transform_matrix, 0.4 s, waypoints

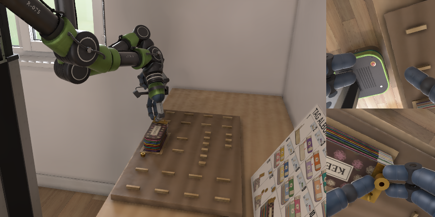R 382 269 80, 0 0 -100, -53 85 0, 8, tips 0 -14 129, 12 11 130, -12 12 130. L 319 483 131, 0 0 -100, 93 -36 0, 53, tips 0 36 133, 12 -35 134, -12 -35 134. Base. Camera 638 -836 583, -19 91 -37, 98 21 1
right matrix: -0.850 -0.526 0.002 0.382 -0.526 0.850 0.004 0.269 -0.004 0.002 -1.000 0.080; gripper: 0.008; thumb: 0.000 -0.014 0.129; index: 0.012 0.011 0.130; middle: -0.012 0.012 0.130
left matrix: 0.361 0.932 0.000 0.319 0.932 -0.361 -0.002 0.483 -0.002 0.001 -1.000 0.131; gripper: 0.053; thumb: 0.000 0.036 0.133; index: 0.012 -0.035 0.134; middle: -0.012 -0.035 0.134
base: 0.000 0.000 0.000

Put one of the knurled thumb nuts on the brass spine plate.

right matrix: 0.061 -0.998 -0.002 0.382 -0.998 -0.061 -0.002 0.270 0.002 0.002 -1.000 0.081; gripper: 0.012; thumb: 0.000 -0.015 0.128; index: 0.012 0.014 0.130; middle: -0.012 0.013 0.131
left matrix: 0.362 0.932 0.001 0.319 0.932 -0.362 -0.002 0.483 -0.002 0.001 -1.000 0.131
